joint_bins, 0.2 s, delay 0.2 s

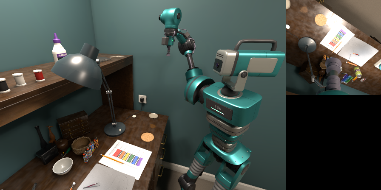R joints 30 142 19 89 -33 114 -165, 219 -259 630, 5 1 -100, -1 100 1, 40. Torso joints 464. Camera 669 345 737, -41 -81 -42, -90 44 1

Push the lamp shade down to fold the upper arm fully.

139 108 130 140 117 110 132 255 128
